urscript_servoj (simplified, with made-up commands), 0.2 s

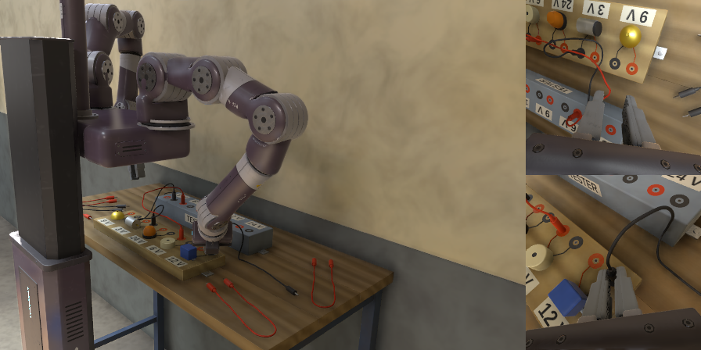R joints 83 89 11 123 -79 -31 113, 178 -213 872, 44 57 -69, 79 -62 0, 11. L joints 35 30 47 117 -101 -17 68, 218 220 972, -7 -40 -92, -7 92 -39, 27. Torso joints 885. Base. Camera -512 -1049 1348, 70 67 -25, 70 -71 5
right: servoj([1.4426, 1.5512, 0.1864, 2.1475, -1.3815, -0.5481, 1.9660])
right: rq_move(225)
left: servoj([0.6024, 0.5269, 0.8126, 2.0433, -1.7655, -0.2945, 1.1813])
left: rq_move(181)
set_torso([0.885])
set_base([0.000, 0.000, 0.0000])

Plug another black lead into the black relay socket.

right: servoj([1.4338, 1.5425, 0.1940, 2.1506, -1.3532, -0.5491, 1.9480])
right: rq_move(198)
left: servoj([0.6402, 0.4513, 0.9051, 2.0044, -1.7404, -0.2978, 1.0654])
set_base([0.000, 0.000, 0.0002])
